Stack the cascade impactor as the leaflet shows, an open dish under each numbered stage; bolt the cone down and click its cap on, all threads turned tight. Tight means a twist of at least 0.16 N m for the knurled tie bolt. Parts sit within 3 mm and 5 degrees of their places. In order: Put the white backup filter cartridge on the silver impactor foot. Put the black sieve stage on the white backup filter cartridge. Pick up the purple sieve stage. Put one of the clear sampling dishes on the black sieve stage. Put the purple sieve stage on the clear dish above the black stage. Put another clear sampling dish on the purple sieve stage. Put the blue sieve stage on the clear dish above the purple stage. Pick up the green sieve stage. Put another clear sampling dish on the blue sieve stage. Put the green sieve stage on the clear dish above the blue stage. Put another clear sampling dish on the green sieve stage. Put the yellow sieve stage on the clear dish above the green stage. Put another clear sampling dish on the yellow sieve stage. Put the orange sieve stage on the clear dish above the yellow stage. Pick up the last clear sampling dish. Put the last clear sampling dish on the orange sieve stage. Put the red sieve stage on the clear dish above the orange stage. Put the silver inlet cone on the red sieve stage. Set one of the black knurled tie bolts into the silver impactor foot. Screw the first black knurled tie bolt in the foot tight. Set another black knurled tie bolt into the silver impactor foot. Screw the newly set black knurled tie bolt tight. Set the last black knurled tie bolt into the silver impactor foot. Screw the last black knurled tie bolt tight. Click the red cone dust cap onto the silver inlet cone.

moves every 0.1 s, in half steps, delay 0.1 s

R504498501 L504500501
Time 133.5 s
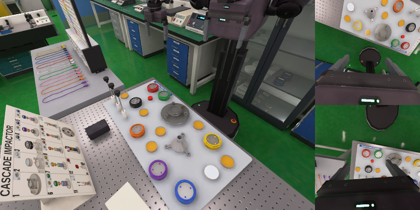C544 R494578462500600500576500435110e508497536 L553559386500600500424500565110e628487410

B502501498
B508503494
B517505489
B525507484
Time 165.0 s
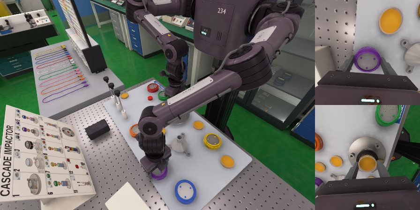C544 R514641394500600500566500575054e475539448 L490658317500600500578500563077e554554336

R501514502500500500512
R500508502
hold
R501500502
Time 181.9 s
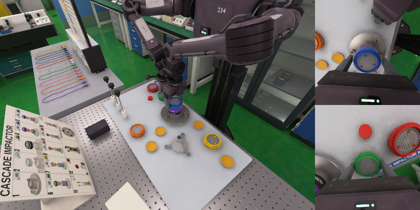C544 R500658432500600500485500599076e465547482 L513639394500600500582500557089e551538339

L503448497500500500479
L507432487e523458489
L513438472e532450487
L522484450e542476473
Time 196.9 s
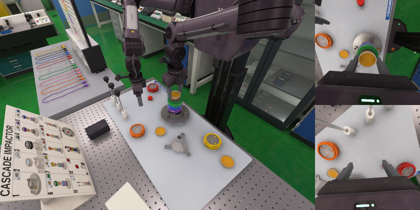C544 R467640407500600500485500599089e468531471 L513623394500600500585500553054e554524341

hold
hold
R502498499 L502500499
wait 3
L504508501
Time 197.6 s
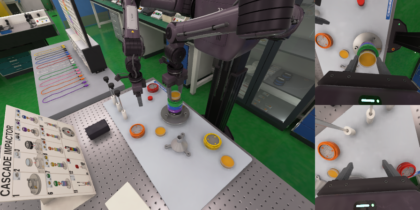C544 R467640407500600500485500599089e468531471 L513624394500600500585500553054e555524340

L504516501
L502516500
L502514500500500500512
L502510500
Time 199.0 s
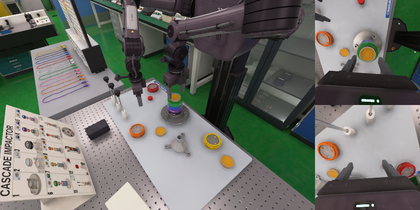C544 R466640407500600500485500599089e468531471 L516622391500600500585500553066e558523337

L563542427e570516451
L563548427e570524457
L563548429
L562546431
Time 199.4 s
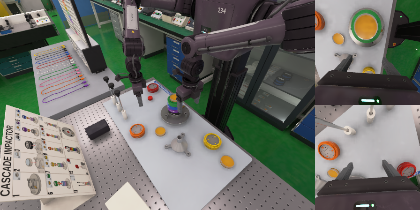C544 R467640407500600500485500599089e468531471 L529630375500600501585499553091e574527327

L562548431498500501500e589548466
L560548432e593560471
L559546434e593556481
L552538439e584550492
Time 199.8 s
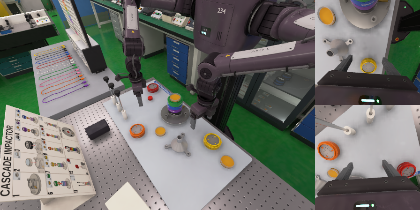C544 R467640407500600500485500599089e468531471 L542641359500600500585500553091e594537319

L543532451e568536498
L531522466
L520514478
L509506490
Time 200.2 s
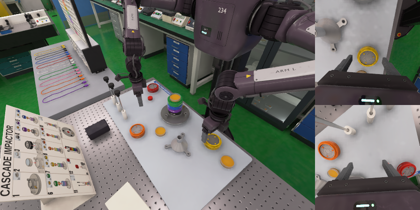C544 R467640407500600500485500599089e468531471 L552648348500600500585500553091e610544318

hold
hold
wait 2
L501498504
L499498506
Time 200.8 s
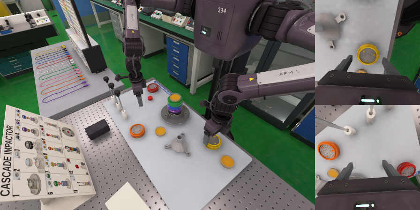C544 R467640407500600500485500599089e468531471 L553649347500600500585500553091e612545319

hold
hold
L501498502
hold
L501506502
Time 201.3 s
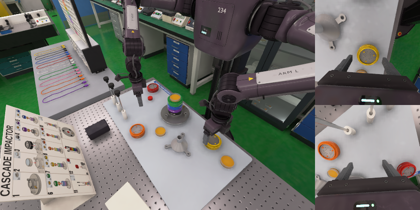C544 R467640407500600500485500599089e468531471 L552649347500600500585500553091e611545319

L503522505
Re501500496 L503532505e486520499
L501530504e490522500
L501524504e492516498
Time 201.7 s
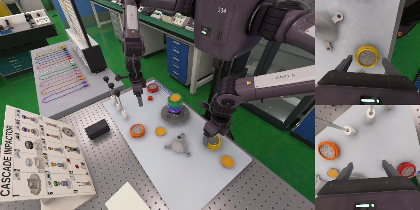C544 R467640407500600500485500599089e468531471 L553653347500600500585500553091e610547318

L501516502500500500500e490508500
L500508502500500500460e492504498
L500504502500500500460e494506501
L501502502500500500460
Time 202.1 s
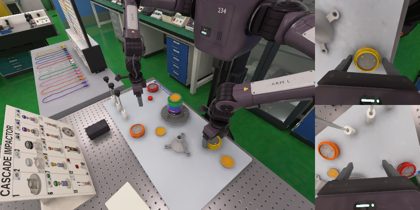C544 R467640407500600500485500599089e468531471 L553658348500600500585500553091e609549318

L501500502500500500460
L501498502500500500490
L501498502500500500490
L501498502500500500490
hold
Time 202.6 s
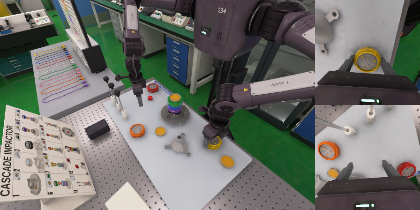C544 R467640407500600500485500599089e468531471 L553658348500600500585500553077e609550318

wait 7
L499474504
L496448507
L489426518
L478414530
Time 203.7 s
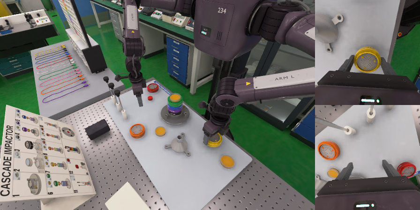C544 R467640407500600500485500599089e468531471 L552651348500600500585500553077e611548318

L464418545e449464498
L454428555
L448438563e412462505
L447444567e406450514
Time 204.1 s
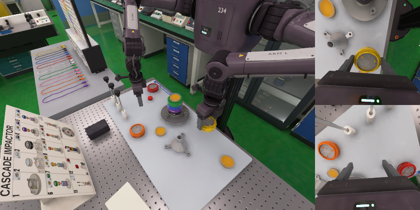C544 R467640407500600500485500599089e468531471 L544634358500600500585500553077e602541318

L444450569e404436524
L443454573e403442534
L441462574e407446543
L441466574e412456549
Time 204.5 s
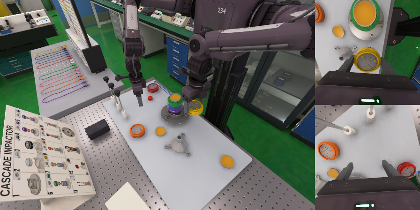C544 R467640407500600500485500599089e468531471 L531624373500600500585500553077e581529323

L441474574e418474548
L441480572
L450488562
L461496550
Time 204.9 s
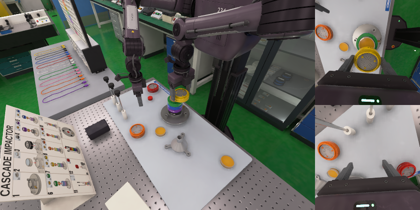C544 R467640407500600500485500599089e468531471 L518619389500600500585500553077e563523334

L478508530
L493516513
L500514502
L502508500
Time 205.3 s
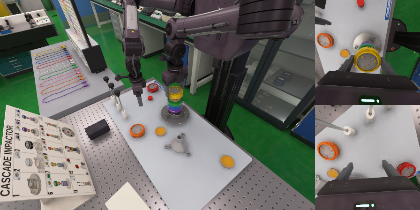C544 R467640407500600500485500599089e468531471 L513621394500600500585500553077e555524340

L502502500
hold
hold
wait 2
L505498497
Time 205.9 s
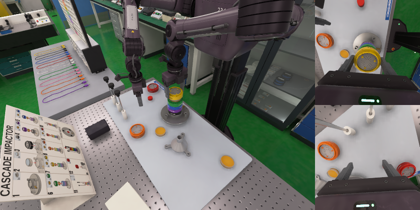C544 R467640407500600500485500599089e468530471 L513622394500600500585500553077e555525340

hold
hold
hold
L502512500
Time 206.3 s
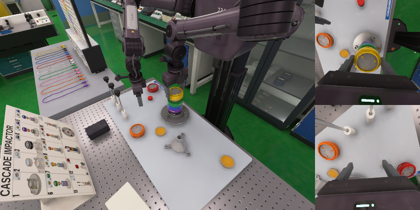C544 R467640407500600500485500599089e468531471 L514622394500600500585500553077e555525340

L502524500
L502524500
L502516500
L504512501
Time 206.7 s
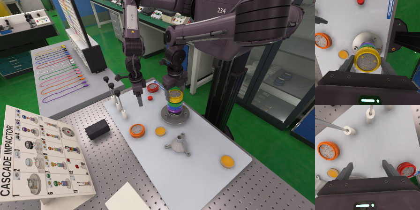C544 R467640407500600500485500599089e468531471 L513626394500600500585500553077e554527340

L504510501500500500512e498500501
L504506501
hold
hold
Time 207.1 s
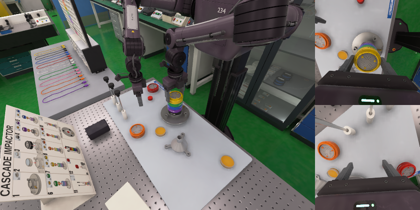C544 R467640407500600500485500599089e468531471 L514628394500600500585500553077e553528340

L502502500
hold
hold
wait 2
L502472500
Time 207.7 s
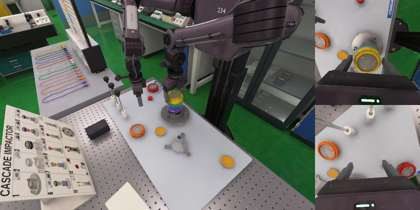C544 R467640407500600500485500599089e468531471 L514629394500600500585500553089e553528340

L500448498500500500479
L488440481
L475446461
L457470438
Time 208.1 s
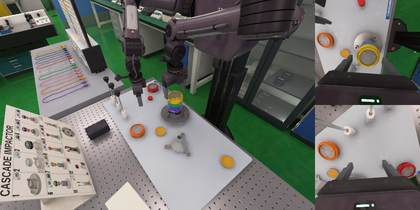C544 R467640407500600500485500599089e468531471 L512620392500600500585500553089e556524339

L447494423e510496494
L442512418e500504498
L445524421500500502500e492514500
L456548436e483528502
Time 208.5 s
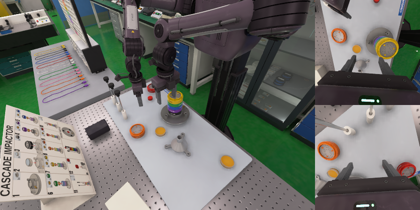C544 R467640407500600500485500599089e468531471 L501617377501600500585499553068e559522338

L467570451
L480588471
L493596488
L500588500
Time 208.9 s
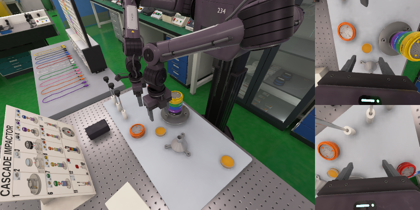C544 R467640407500600500485500599089e468531471 L493631365500600501585499553068e555530338

L501570502
L503548503e486526509
L503532503
L502516500
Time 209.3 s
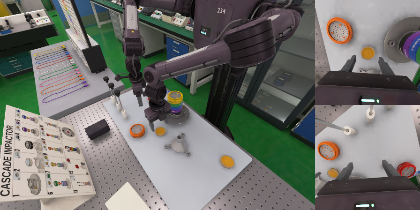C544 R467640407500600500485500599089e468530471 L493647365500600500585500553068e551539339

hold
hold
hold
L503514503
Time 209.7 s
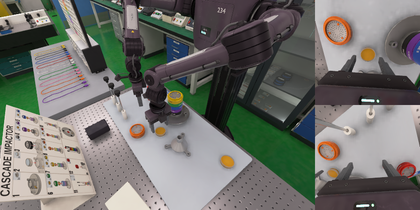C544 R467640407500600500485500599089e468530471 L493650365500600500585500553068e551540339

L503528505
L503530503
L504524501
L502518500
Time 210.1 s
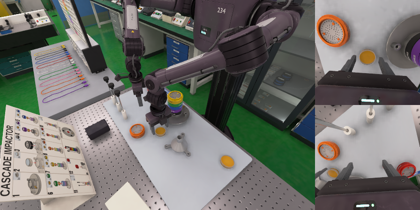C544 R467640407500600500485500599089e468530471 L493655365500600500585500553068e550543340

L502512500500500500460
L504508501500500500460
L504504501500500500460
L502500500
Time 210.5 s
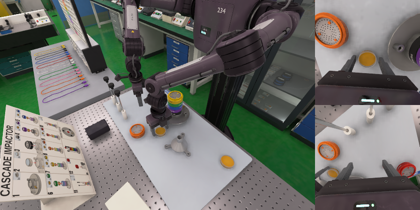C544 R467640407500600500485500599089e468530471 L493658366500600500585500553068e549545341

L502498500500500500460
L502498500500500500490
L502498500500500502490
L502498500500500502490
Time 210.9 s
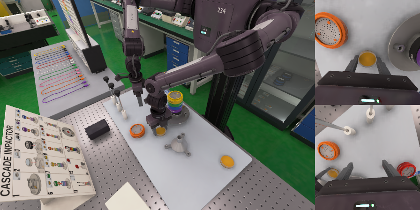C544 R467640407500600500485500599089e468530471 L493658365500600500585500553054e549546341

hold
hold
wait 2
L502474500
L502448500
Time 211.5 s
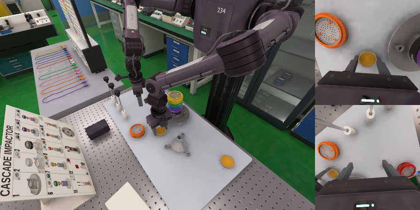C544 R467640407500600500485500599089e468530471 L493658365500600500585500553054e549546340

L503424503e509452496
L506410508
L510404511
L516404518
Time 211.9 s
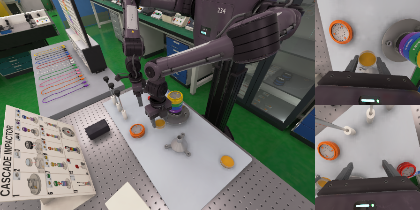C544 R467640407500600500485500599089e468530471 L493640366499600500585501553054e552536338

L525412531500502498500
L533420543
L542432556e514462503
L548444565e509466506
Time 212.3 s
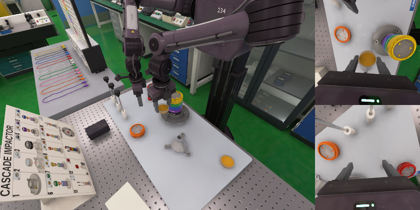C544 R467640407500600500485500599089e468530471 L499622374499600500585501552054e558526337

L553460570
L553476570500502500500
L549492561
L537504550
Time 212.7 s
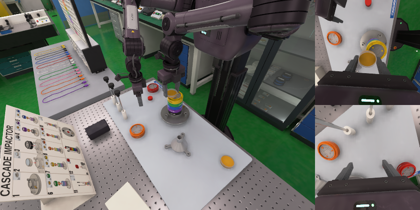C544 R467640407500600500485500599089e468530471 L510614388499600500586501552054e559521338

L523514530
L509520513
L503516503
L502508500
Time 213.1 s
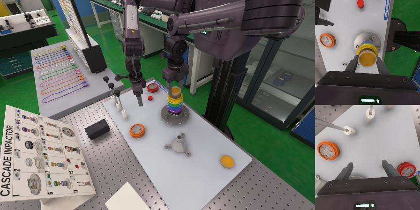C544 R467640407500600500485500599089e468530471 L514618394500600500586500552054e557522339

hold
hold
hold
hold
L502508499
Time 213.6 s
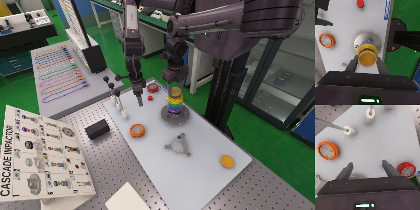C544 R467640407500600500485500599089e468530471 L514618394499600500586500552054e556523339

L502516499
L502518500
L502514500500500500512
L502508500e498500501
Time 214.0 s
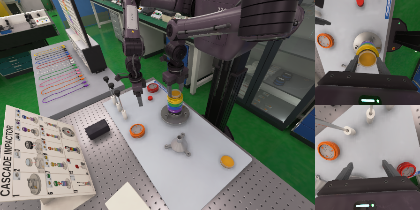C544 R467640407500600500485500599089e468530471 L514622394500600500586500552054e555525339

hold
hold
L504500501
hold
L502500500
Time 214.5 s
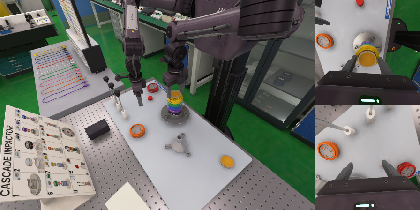C544 R467640407500600500485500599089e468530471 L514623394500600500586500552066e555525339

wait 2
R502476490500500502503 L504472499500500500503
R500458475 L508450492
R499472444 L527466463
R496500415 L549498434
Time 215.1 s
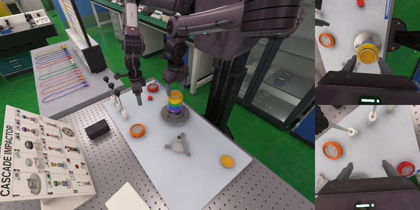C544 R466635404500600500485500599089e469528470 L514617393500600500586500552066e557522339

R496516398 L557524417e577512447
R494522396 L558538415e577518453
R493524402500500500500 L559542420e578524457
R493524412 L558540423e581526462
